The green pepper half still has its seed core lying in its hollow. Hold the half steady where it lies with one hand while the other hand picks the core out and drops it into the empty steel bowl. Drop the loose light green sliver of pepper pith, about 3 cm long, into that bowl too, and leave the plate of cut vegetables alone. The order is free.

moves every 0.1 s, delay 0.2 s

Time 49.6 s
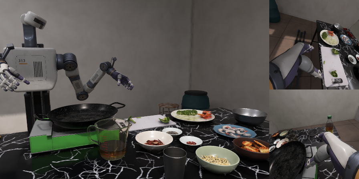C509 R370528467576565508513496401096t515488623i521606624m504606625r487607622l472604602e261533459 L484548591531564430419479445096t515512623i521394624m504394625r487393622l472396602e392569635

hold
R500498500 L500498500
R500493500e500493500 L500493500e500493500
R500485500e500485500 L500485500e499485500
R500478500e500479500 L500478500e500479500
R500474500e501476499 L500474500e503476502
R500474500e501475499 L500474500e503476502
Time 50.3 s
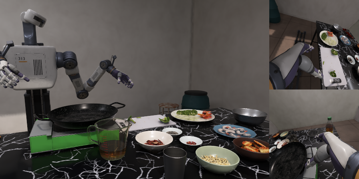C509 R370523467576565508513496401096t515488623i521606624m504606625r487607622l472604602e261530459 L484543591531564430419479445096t515512623i521394624m504394625r487393622l472396602e392566635

R500476500e501477499 L500476500e502478501
R500479500e500479500 L500479500e500480500
R500480500e500480500 L500480500e499480500
R500481500e499480500 L500481500e498480499
R500479500e500479500 L500479500e500479500
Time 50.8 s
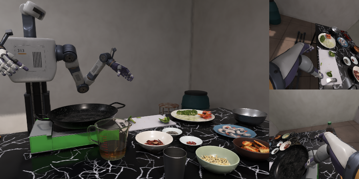C509 R370510467576565508513496401096t515488623i521606624m504606625r487607622l472604602e262517458 L484530591531564430419479445096t515512623i521394624m504394625r487393622l472396602e393553636

R500479500e500479500 L500480500e500479500
R500480500e500480500 L500480500e499480500
R500482500e499481501 L500482500e498481499
R500487500e497484502 L500487500e495483497
R500494500 L500494500e495491497
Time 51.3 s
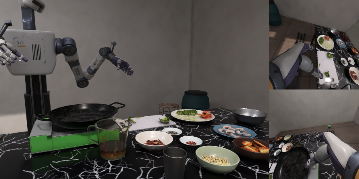C509 R370499467576565508513496401096t515488623i521606624m504606625r487607622l472604602e262506458 L484519591531564430419479445096t515512623i521394624m504394625r487393622l472396602e393542636

hold
hold
hold
hold
hold
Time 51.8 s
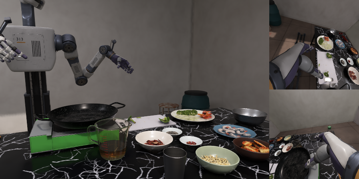C509 R370497467576565508513496401096t515488623i521606624m504606625r487607622l472604602e261502459 L484517591531564430419479445096t515512623i521394624m504394625r487393622l472396602e392538635

B500503500
R500500500 L500500500 B500508500
B500515500
B501522500
B501528500
B501534500
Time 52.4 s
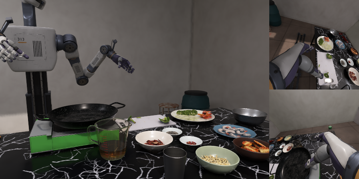C509 R372497468576565508513497401096t515488623i521606624m504606625r487607622l472604602e264502460 L486516592531564430419479445096t515512623i521394624m504394625r487393622l472396602e395538636

B501540500
B501545500
B501550501
B501554501
B502558500
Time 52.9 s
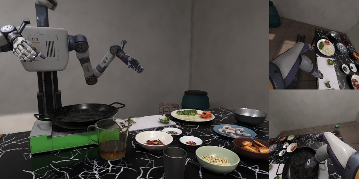C509 R391497475576565508513496401096t515488623i521606624m504606625r487607622l472604602e282502467 L505516599531564430419479445096t515512623i521394624m504394625r487393622l472396602e413538643

B502562500
B501565500
B502567501
B502570501
B501571500
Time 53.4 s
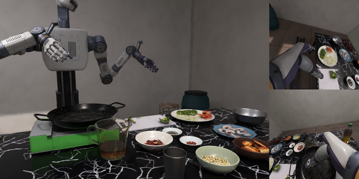C509 R422497487576565508513497401096t515488623i521606624m504606625r487607622l472604602e313502479 L535517611531564430419479445096t515512623i521394624m504394625r487393622l472396602e444538655

B502572500
B503572500
B502572500
B501571501
B502570501
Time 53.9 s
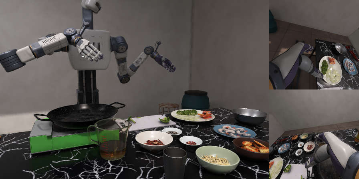C509 R459497501576565508513496401096t515488623i521606624m504606625r487607622l472604602e350502492 L572517625531564430420479445096t515512623i521394624m504394625r487393622l472396602e480538668

B503567500
B502564500
B501562500
B502559500
B502554501
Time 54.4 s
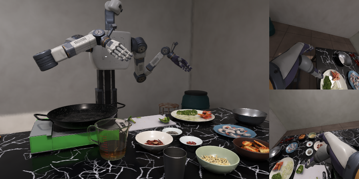C509 R495497515576565508513496401096t515488623i521606624m504606625r487607622l472604602e385502506 L608517639531564430420478445096t515512623i521394624m504394625r487393622l472396602e515538682

B501549501
B501544500
B501539500
B501533500
B501527500
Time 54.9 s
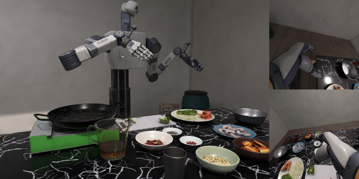C509 R522497525576565508514496401096t515488623i521606624m504606625r487607622l472604602e413502516 L635517649531564430420478444096t515512623i521394624m504394625r487393622l472396602e542538693

B501521500
B501515500
B500509500
hold
hold
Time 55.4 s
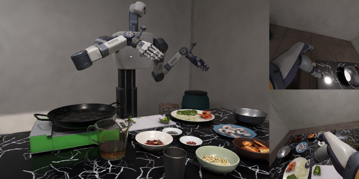C509 R535497530576565508514496401096t515488623i521606624m504606625r487607622l472604602e426502521 L648517654531564430420478444096t515512623i521394624m504394625r487393622l472396602e555538697

hold
hold
hold
hold
hold
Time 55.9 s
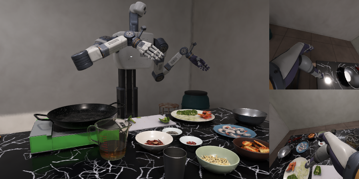C509 R535497530576565508514496401096t515488623i521606624m504606625r487607622l472604602e426502521 L648517654532564430420479444096t515512623i521394624m504394625r487393622l472396602e556538698

hold
hold
hold
Ri498500500m500487500r500495501
Ri496500500m500461491r500472499l501485506
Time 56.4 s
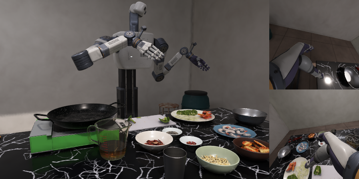C509 R535497530576565508514496401096t515488623i521606624m504606625r487607622l472604602e426502521 L648517654532564430420479444096t515512623i521394624m504394625r487393622l472396602e556538698

Ri495500500m501444468r501440477l505454502
Rm502454454r502442452l507437477
Ri498500500m502478460r505467448l506454454
Rr502493468l504483460
Rr500500489l500499479
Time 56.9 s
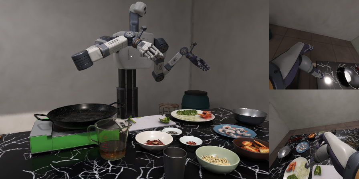C509 R535497530576565508514496401074t515488623i516604624m505549595r488547599l474556603e426502521 L648517655532564430420479444096t515512623i521394624m504394625r487393622l472396602e556538698

Rr500500497l501500496
Rr500500499l501500496
Rl501500498 Li498500500m500513500r500505501
Li496500500m500539491r500528499l501515506
Rl500500499 Li495500500m501556468r501560478l505546502
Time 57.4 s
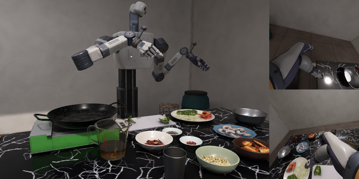C509 R535497530576565508514496401072t515488623i515605624m506544574r490540567l479538562e426502521 L648517655532564430420479444096t515512623i521394624m504394625r487393622l472396602e556538698

Lm502546454r502558452l507563477
Li498500500m502522460r504533448l506546454
Lr502507467l503517460
Ll501500478
Lr500500498
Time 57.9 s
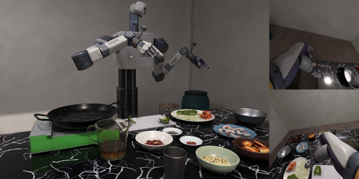C509 R535497530576565508514496401072t515488623i515605624m506544574r490540566l479539559e426502521 L648517655532564430420479444071t515512623i516396624m506456581r490460578l478461582e556538698

R500501500t500509502i500491502 L500501498t500491501i500509501r500500499
R500502500t500512501i500489501 L501502493499502500500t500488501i500511501
R500505500500499500500t500507501i500493501 L503503485499504500500t500486501i500514501
R500508500t500504500i500496500 L505506475498507500500t500488500i500513500
R500511499500499501500i500497500 L506508465497510500500t500487500i500513500
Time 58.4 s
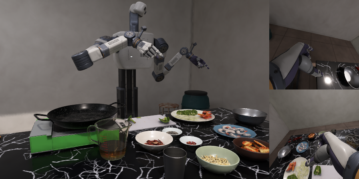C509 R535497530576565508514496401060t515495625i515597626m506544574r490540566l479539559e426502521 L648517653531564429419478445059t515504624i516403625m506456574r490460566l479461560e556538697

R499513499500498501500t500508501i500490501m500500498r500500498l500501499 L506510454496513500500t500487500i500512500
R499516499500497501500t500501500i500498500m499500500r500500499l500501500 L505511446496514500500t500488500i500512500
R499520499500497501500i500502500m500500501 L503510440496515499500t500490500i500512500
R499522499500497501500t500498499m500500501r500500501 L500508438496516499500t500491500i500511500
R499525499500496502500 L496507437496517499500t500491500i500504500
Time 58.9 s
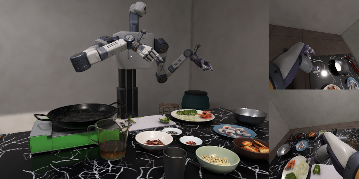C509 R535503530575566511517497402049t515502625i516589626m506544573r490540565l479539559e423505524 L650521632516559421410476463030t515485624i515423625m506456574r490460566l479461560e565541692

R499528500500495502500 L492506438497517498500t500501500
R499531499500495502500 L488505439497516498500t501492498i501511498m500500499r500500499l500500498e522503485
R499533499500495502500 L484504439497516498500t500498500i500502500m499500500r499500500l500500499
R499533499500495501500 L480503440497517498500t501487497i501510497m500500498r500500498l500500498
R499533499500495501500 L477502441498517497500t499501500i499498500m500500501r500500501l500500501
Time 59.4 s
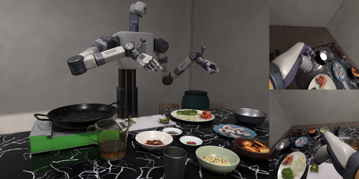C509 R535518530571568516525497403053t515500624i516593626m506544574r490540566l478540559e416510529 L646525599493554416403477493016t515476624i516433625m506456574r490460566l479461560e577544683

R499533499500495502500 L473503443499517496500t500494498i500507498m500500499r500500499l500500499
R498533499500496502500 L469504445499517496500t499503501i499496501m500500501r500500501l500500501
R498532499500496502500 L465506448499517496500t500496500i500503500m500500499r500500499l501500499
R499533499500496502500 L462507450499517495500t500504502i499493502m500500501r500500501l501500501
R500533499499496501500 L459509454499518495500t500504501
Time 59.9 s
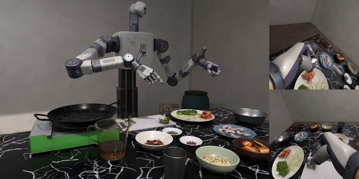C509 R534535530568570522533498406053t515500624i516593626m506544574r490540566l478540559e411514534 L632527568470553421405482524005t515468623i516440623m506457573r490460565l478461559e588546672

R499533500500496501500 L456513458500518495500l500500501
R499533500500497501500 L453517462501518494500
R499533499500497501500 L451520467501519493500
R499533499500497501500 L451525473501519493500
R499531499500497501500 L452530479502518493500
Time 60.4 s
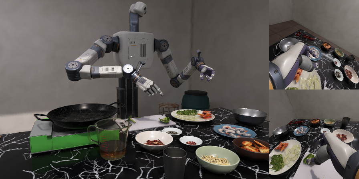C509 R534553529564572527540499408053t515500624i516593626m506544574r490540566l478540559e409518538 L608533545451557434416491554012t515473624i515434625m506456574r490460566l479461560e593547659

R500531500500497501500 L452536486503518492500
R500528500500498501500e503511507 L454540492503518492500
R499525500500498501500e503512508 L457545499503517492500
R499521499499498501500e502511508 L462546504503516492500
R500518499e502511509 L467546509503515493500
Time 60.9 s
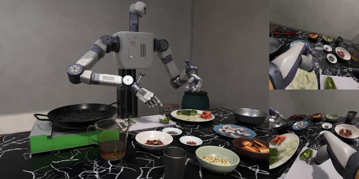C509 R533570529561573531545500411053t515500624i516593626m506544574r490540566l478540559e410523541 L582551536441567455439499579012t515473624i515434625m506456574r490460566l479461560e592549654

R500516500500499501500e502511509 L473544512503514494500
R500513500e502509508 L479538512503511495500
R500511500e501507506 L485530510503509495500
R500506500500499500500e501505505 L491519507502506497500
R500504500e501504504 L495512505501503498500
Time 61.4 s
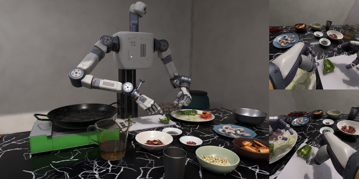C509 R533580529559574532548500412053t515500624i516593626m506544574r490540566l478540559e412529545 L565575541441576475462500592012t515473624i515434625m506456574r490460566l479461560e591549658

Re500502503
L499501501
L500500500
hold
R501501500 L499500499
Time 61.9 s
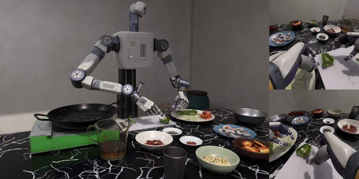C509 R533582529559574532548500412053t515500624i516593626m506544574r490540566l478540559e412530547 L563580543442579480467500594012t515473624i515434625m506456574r490460566l479461560e591548659

R504503501500501500500 L497500499
R509507503e509514510 L494501497
R515512505500502500500e515522516 L489501495501500499500
R517515506500502500500e518524519 L485501493501499498500
R516516506500502501500e517522519 L483502492501499498500
R512516505e514519518 L482502492
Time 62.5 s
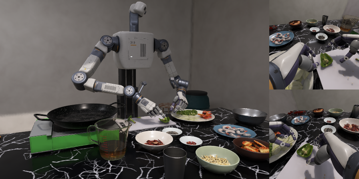C509 R537585530559574532547500412053t515500624i516593626m506544574r490540566l478540559e416536551 L560581542442579480467500594012t515473624i515434625m506456574r490460566l479461560e589550657

R507515503500501500500e510514515 L483502493501499498500
R504512501e507509512 L486502494
R503508501e505506509 L489501495
R502505501e503505506 L494501497500500499500
hold
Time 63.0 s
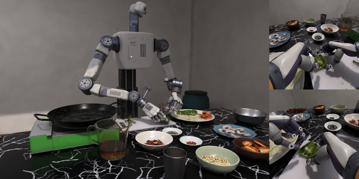C509 R542592532560574530545500411053t515500624i516593626m506544574r490540566l478540559e423544559 L551582539445581480465500594012t515473624i515434625m506456574r490460566l479461560e581554653

hold
hold
hold
Rt500506500i500492500 L498503500
Ri500490500 L496507499
Rt500506500i500497499 L492511497
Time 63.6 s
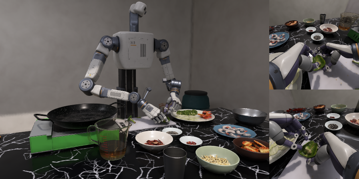C509 R543594533560574530545500411053t515500624i516593626m506544574r490540566l478540559e423546560 L550582538446582480465500594012t515473624i515434625m506456574r490460566l479461560e579555652

Rt500506500i500496499 L491514497
Rt500504500i500498500m500500499r500500499 L492515497
Ri500495500m500500497r500500498l500500498 L494514498
Rt500505500i500494500r500500497 L496513499
Rm500500497r500500497l501500497 L498511500
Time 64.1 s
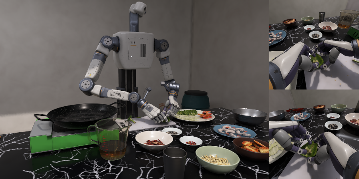C509 R543594533560574530545500411043t515507624i515586625m506544574r490540566l478540559e423546560 L546588537446582480465500594012t515473624i515434625m506456574r490460566l479461560e576556651

Rm500500497 L499508500
Rm500500497r500501498l500500498 L499505499
hold
hold
hold
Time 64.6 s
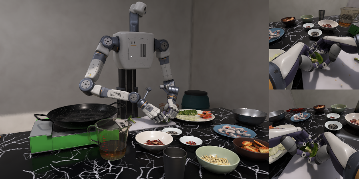C509 R543593533560574530545500411042t515507624i515585625m506544569r490540562l479540556e423546560 L545593536446582480465500594012t515472624i515434625m506456574r490460566l479461560e575556651

Lt499497501i500505500
hold
Lt499496500i500505500
Lt500495500i501505500
Lt500498499i501503499
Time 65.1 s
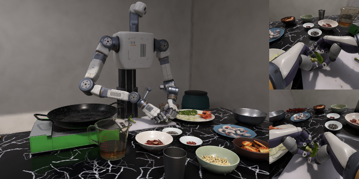C509 R543594533560574530545500411042t516507624i515584625m506544568r490541561l478540555e423546560 L545593536446582480465500594007t515469624i515437626m506456574r490460566l479461560e574556651

Lt500493498i501508497m500500498r500500498l500500498
Lt501489496i502512496m500500497r500500497
Lt501487496m500500497l501500497
Rt498505500r500500499 Lm500500497r500500497
Lm500500497r500500497l501499497
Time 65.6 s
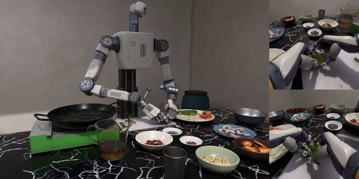C509 R543594533560574530545501411042t516507624i515584625m506544568r490541561l478540555e423546560 L545593536446582480465500594001t515466624i516442625m506456573r490460564l478461558e574556651

Li500505498m500500497r500500497
Lm500500497r500500497l500500498
Lt499494498m500500497r500499497l500500498
Li501505498m500500497l500500498
L501500500t498501502i499497502m500500507r500500507l500501506
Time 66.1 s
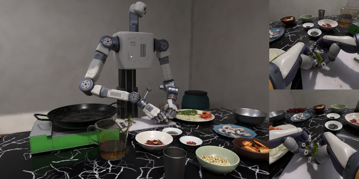C509 R543593533560574530545500411041t516508624i515584625m506544568r490541561l478540555e423546560 L545593536446582480465500594000t517460622i517448623m506456568r490460560l479460554e574556651

L502497500
L502491500t499500501i500499502
L504484499500499500500t499497500i500502501
L510475496499498500500t499496500i500504500
L520470492499497499500t500498499i500503499
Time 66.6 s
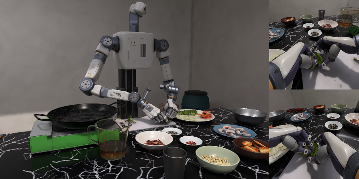C509 R543594533560574530545501411041t516508624i515584625m506544568r490541561l478540555e423546560 L545591536446582480465500594000t516461624i516445625m506456574r490460566l479461559e575556651

L534470488499495498500t501492498i502508497m500500498r500500498l500499498
L535476488499494499500t501487495i502513495m500500497r500500497l501500497
L520488493t501486495i502513495m500500497l501500497
Lm500500497r500500497l501499497
Lm500500497r500500497l501500497
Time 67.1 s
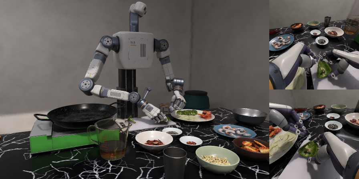C509 R543593533560574530545500411041t516508624i515584625m506544568r490541561l478540555e423546560 L558578532449582475459502591000t515458624i517448625m506456572r490460564l479461558e580555647

R500500500 Lt501489496i502512495l500500498
L497503501500501500500t501497498i501503498m500500501r500500501l501500501
L494506503t500509500i499491500m500500504l500500503
L490510505501502500500t500516500i499485500m500500505l500500503
L486512506501504501500m500501503r500500502l500500504
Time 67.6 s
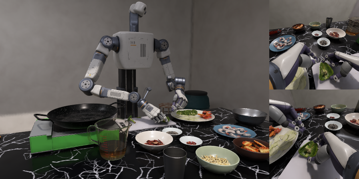C509 R543593533560574530545501411041t516508624i515584625m506544568r490541561l478540555e423546560 L558577531449582475458502591000t515458624i517448625m506456569r491460561l479461555e580555647

L485513506500504501500i499492501m500500502l500500502
L485514507500504501500r500500502l500500502
L485515507501504500500r500500502
L488514505501503500500t500500501
L491513503
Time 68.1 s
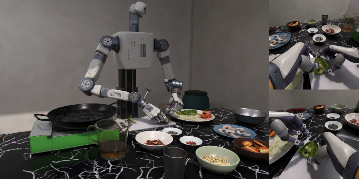C509 R543593533560574530545501411041t515508624i515584625m506544568r490541561l478540555e423546560 L551583535447582478464501593014t515474624i515433626m507456574r491460564l479461559e578555650

L494513502500501500500t500499500
L497513500
L498512499
L499509499
L499506500
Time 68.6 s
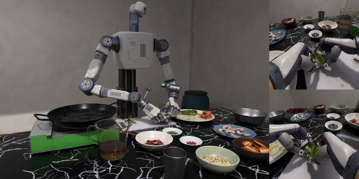C509 R543593533560574530545500411041t515508624i515584625m506544568r490541561l478540555e423546560 L547591536446582481467500594013t515473624i515433626m507456574r491460566l479461560e577556651

hold
hold
L500502500
hold
Lt500496500i500504500
hold
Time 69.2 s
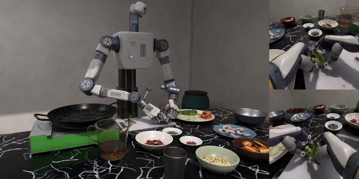C509 R543593533560574530545501411041t515508624i515584625m506544568r490541561l478540555e423546560 L547593536446582481467501594012t515473624i516434626m507456574r491460566l479461560e576556651

Lt500496500i500505500
Lt500496500i500505500
Lt500499500i500502500
Lt501494499i501506498m500500498r499500499l500500498
Lt501489497i502511496m500500497r500500497
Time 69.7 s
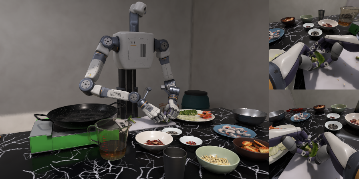C509 R543593533560574530545501411041t515508624i515584625m506544568r490541561l478540555e423546560 L547593536446582481467500594007t515469624i516439626m507456574r491460566l479461560e576556651

Lt501491497i502509496m500500497r500500497l501500497
Lt500495498i500504498m500500497r500500497
Lt500496499m500500497r500500497l501500498
Li500504499m500500497r500500497l500500498
Lm500500497r500499498l500500498
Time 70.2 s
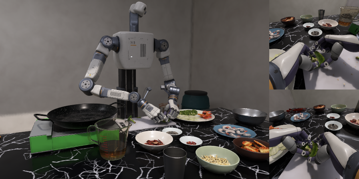C509 R543593533560574530545501411041t515508624i515584625m506544568r490541561l478540555e423546560 L547593536446582481467500594006t515469624i516440625m507456570r490460562l479461557e576556651

Lm500500497l500499498
hold
L500499500r499499499l500499499
L500496499
L501489499
L504482498
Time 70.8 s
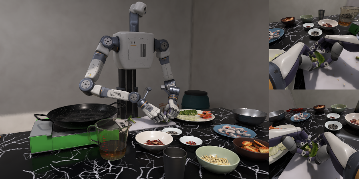C509 R543593533560574530545501411041t515508624i515584625m506544568r490541561l478540555e423546560 L547593536446582481467500594006t515469624i516440625m507456566r490459560l479459554e576556651

L512475496500498500500
L522470492500496499500
L536469487499494498500
L547472485498492498500
L556477483497489498500
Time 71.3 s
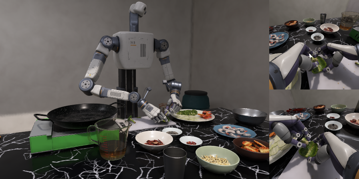C509 R543593533560574530545500411041t515508624i515584625m506544568r490541561l478540555e423546560 L552583534447582479464501593006t515469624i516440625m507456566r490459559l478459554e579555649

L558483484497488498500
L560486486498487497500
L563488488497486496500
L563492490497486496500
L564494493497486496500
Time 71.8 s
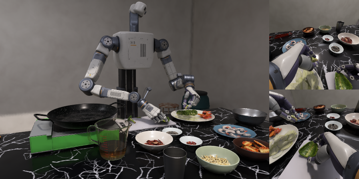C509 R543593533560574530545500411041t515508624i515584625m506544568r490541561l478540555e423546560 L581571525456583466447507584006t515469624i516440625m507456566r490459559l478459554e587552643

L564496496497486496500
L565497498497485497500t501494498r500499499
L564499501497485497500t501493498i501506499m500500499l500500499
L564500504497486496500t501492498i501507498m500500498r500499498l500499498
L564502507497486496500t501491497i502509497m500499498
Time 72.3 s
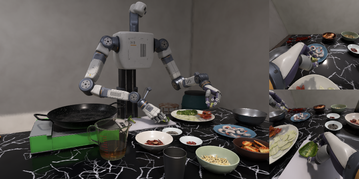C509 R543593533560574530545500411041t515508624i515584625m506544568r490541561l478540555e423546560 L616568521472583452428514567006t515469624i516440625m507456566r490459559l478459554e593550640

L563503509497487496500t501490497i502511496m500499498r500499498
L562505512498488497500t501489497l500500499
L560508514498490497500
L553513513498492498500
L547518513499494498500m500500499
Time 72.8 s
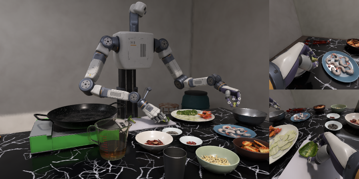C509 R543593533560574530545500411041t515508624i515584625m506544568r490541561l478540555e423546560 L651569524489582443415522547005t515468624i516441625m507455563r490457556l478458552e598547637

L538522511499496499500
L531526510499497499500
L522526508
L515523506i501509497
L509517503t501494498i500505498
